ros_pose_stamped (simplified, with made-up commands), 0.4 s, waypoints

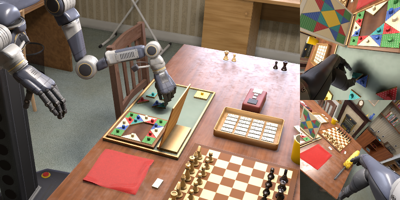R 324 -449 362, 0 0 -100, 100 0 0, 96, tips 15 -12 123, 21 106 124, 4 106 125, -13 107 122, -28 104 102. L 540 206 51, -3 29 -96, -67 70 23, 14, tips 15 -27 124, 15 -68 125, 6 -43 74, -10 -40 66, -21 -39 59. Base. Camera 873 -1413 1024, -20 84 -51, 97 25 2
right_pose: {position: {x: 0.3244, y: -0.4488, z: 0.3619}, orientation: {x: -0.707, y: -0.707, z: 0.000, w: 0.001}}
right_gripper: {position: 0.0960}
right_thumb: {thumb_x: 0.0149, thumb_y: -0.0120, thumb_z: 0.1231}
right_index: {index_x: 0.0211, index_y: 0.1056, index_z: 0.1242}
right_middle: {middle_x: 0.0039, middle_y: 0.1063, middle_z: 0.1253}
right_ring: {ring_x: -0.0125, ring_y: 0.1067, ring_z: 0.1216}
right_little: {little_x: -0.0281, little_y: 0.1044, little_z: 0.1022}
left_pose: {position: {x: 0.5400, y: 0.2060, z: 0.0510}, orientation: {x: -0.358, y: 0.922, z: 0.142, w: 0.042}}
left_gripper: {position: 0.0135}
left_thumb: {thumb_x: 0.0147, thumb_y: -0.0271, thumb_z: 0.1242}
left_index: {index_x: 0.0150, index_y: -0.0679, index_z: 0.1254}
left_middle: {middle_x: 0.0064, middle_y: -0.0433, middle_z: 0.0740}
left_ring: {ring_x: -0.0098, ring_y: -0.0401, ring_z: 0.0662}
left_little: {little_x: -0.0211, little_y: -0.0392, little_z: 0.0594}
base: {forward: 0.0000, left: 0.0000, turn_left: 0.000}

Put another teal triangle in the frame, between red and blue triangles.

right_pose: {position: {x: 0.3243, y: -0.4488, z: 0.3619}, orientation: {x: -0.707, y: -0.707, z: 0.000, w: 0.002}}
left_pose: {position: {x: 0.5411, y: 0.2117, z: 0.0350}, orientation: {x: -0.358, y: 0.920, z: 0.154, w: 0.044}}
left_gripper: {position: 0.0138}
left_thumb: {thumb_x: 0.0147, thumb_y: -0.0273, thumb_z: 0.1241}
left_index: {index_x: 0.0156, index_y: -0.0679, index_z: 0.1254}
left_middle: {middle_x: 0.0064, middle_y: -0.0434, middle_z: 0.0738}
left_ring: {ring_x: -0.0098, ring_y: -0.0402, ring_z: 0.0662}
left_little: {little_x: -0.0208, little_y: -0.0391, little_z: 0.0594}
base: {forward: -0.0001, left: 0.0001, turn_left: 0.000}
